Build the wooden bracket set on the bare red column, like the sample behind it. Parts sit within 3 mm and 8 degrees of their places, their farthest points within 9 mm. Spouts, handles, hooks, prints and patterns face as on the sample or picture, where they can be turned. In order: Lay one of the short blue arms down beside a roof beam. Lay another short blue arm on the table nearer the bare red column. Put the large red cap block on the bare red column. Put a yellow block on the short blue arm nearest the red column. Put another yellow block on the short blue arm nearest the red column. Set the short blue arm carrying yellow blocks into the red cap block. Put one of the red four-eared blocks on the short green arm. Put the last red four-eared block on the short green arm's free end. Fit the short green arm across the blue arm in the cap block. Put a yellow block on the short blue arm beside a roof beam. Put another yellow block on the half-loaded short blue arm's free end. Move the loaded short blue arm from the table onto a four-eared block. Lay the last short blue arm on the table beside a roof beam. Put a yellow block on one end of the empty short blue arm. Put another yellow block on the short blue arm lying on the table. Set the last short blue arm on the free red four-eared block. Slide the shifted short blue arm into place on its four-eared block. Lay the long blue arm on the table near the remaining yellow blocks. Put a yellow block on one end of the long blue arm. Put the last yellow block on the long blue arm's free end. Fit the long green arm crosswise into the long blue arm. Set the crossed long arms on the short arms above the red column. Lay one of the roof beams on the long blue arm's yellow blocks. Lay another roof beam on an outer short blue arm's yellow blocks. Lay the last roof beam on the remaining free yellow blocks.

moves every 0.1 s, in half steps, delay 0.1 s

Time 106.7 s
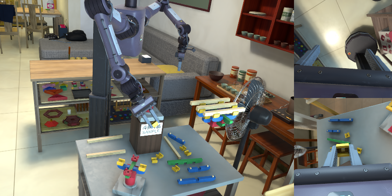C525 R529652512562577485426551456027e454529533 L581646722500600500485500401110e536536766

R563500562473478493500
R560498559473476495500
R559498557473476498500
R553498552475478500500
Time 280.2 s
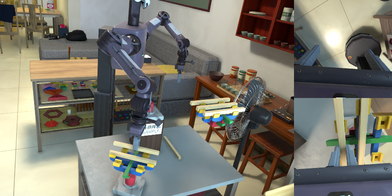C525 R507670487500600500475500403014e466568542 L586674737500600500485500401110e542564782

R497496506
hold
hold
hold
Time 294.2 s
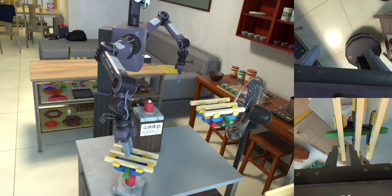C525 R500660465524597494526500597025e463580541 L586674737500600500485500401110e542565782

R489438578e423450544
R489446580e436454546
R491466573e451462542
R495488561e466478531
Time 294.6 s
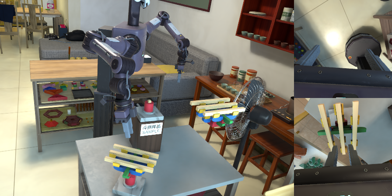C525 R498647480524597493526501597025e446570550 L586674738500600500485500401110e542564782

R498510535
R498522513
R499516504
hold
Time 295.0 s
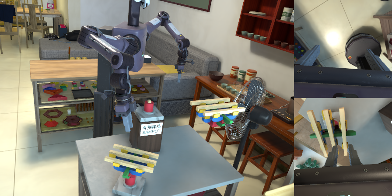C525 R498648489524597494526500597025e441568555 L586674738500600500485500401110e542564782

R497498503
R497498503
hold
hold
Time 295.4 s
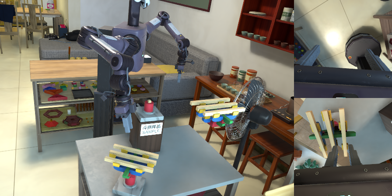C525 R498649489524597494526500597025e441568555 L586674737500600500485500401110e542564782

hold
hold
hold
hold
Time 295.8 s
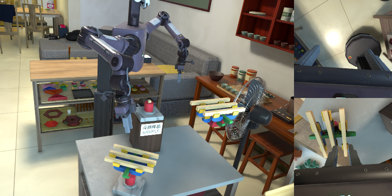C525 R498649489524597494526500597025e441568555 L586674737500600500485500401110e542564782

hold
hold
hold
hold
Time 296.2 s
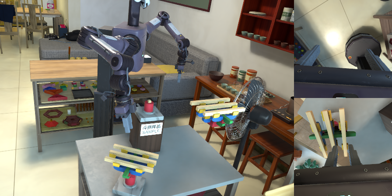C525 R498649489524597494526500597025e441568555 L586674737500600500485500401110e542564782

done
